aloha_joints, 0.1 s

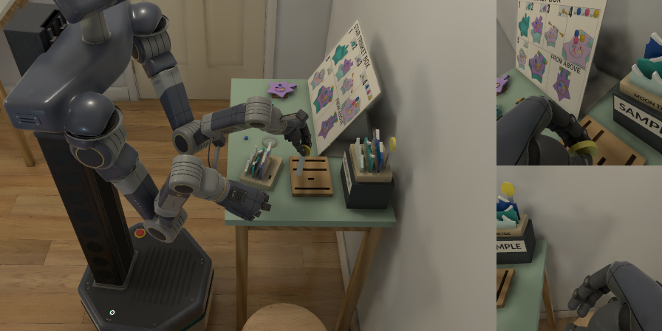R joints 2 28 19 127 23 -115 22, 441 -197 192, 13 52 -84, 96 -27 -2, 13, tips 15 33 125, 23 61 125, 7 61 125, -10 40 66, -22 39 60. L joints -44 45 14 85 -53 -104 87, 557 49 149, 39 -15 -91, -32 -95 2, 2, tips 15 -38 124, 24 -55 126, 6 -55 125, -10 -42 57, -22 -41 52. Torso joints 540. Base. Camera 513 -965 1103, -8 70 -71, 99 13 1
[-0.762, 0.783, 0.249, 1.476, -0.924, -1.817, 1.519, 0.02, 0.015, -0.038, 0.124, 0.024, -0.055, 0.126, 0.006, -0.055, 0.125, -0.010, -0.042, 0.057, -0.022, -0.041, 0.052, 0.041, 0.490, 0.328, 2.218, 0.404, -2.008, 0.390, 0.14, 0.015, 0.033, 0.125, 0.023, 0.061, 0.125, 0.007, 0.061, 0.125, -0.010, 0.040, 0.066, -0.022, 0.039, 0.060, 0.540, 0.000, 0.000, 0.000]

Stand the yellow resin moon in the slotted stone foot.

[-0.752, 0.750, 0.251, 1.568, -0.841, -1.808, 1.355, 0.00, 0.018, -0.059, 0.115, 0.021, -0.044, 0.121, 0.006, -0.046, 0.120, -0.010, -0.042, 0.056, -0.021, -0.042, 0.051, 0.041, 0.489, 0.328, 2.218, 0.403, -2.007, 0.390, 0.14, 0.015, 0.033, 0.125, 0.023, 0.061, 0.126, 0.007, 0.061, 0.125, -0.010, 0.040, 0.065, -0.021, 0.039, 0.060, 0.540, 0.000, 0.000, 0.000]
